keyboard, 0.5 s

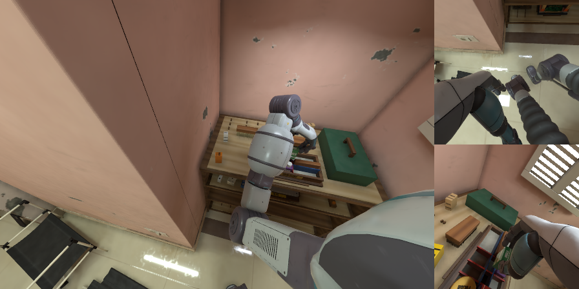R 362 547 468, 0 100 0, 98 0 -22, 36, tips 21 29 153, 34 85 155, 9 87 154. L -126 803 -151, 32 63 -71, 25 -78 -58, 119, tips 21 14 152, 30 -130 154, 6 -130 154. Base. Camera 1477, 0 75 66, 100 0 0

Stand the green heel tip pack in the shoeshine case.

R> d1 f38 i2 q1 l1 x15
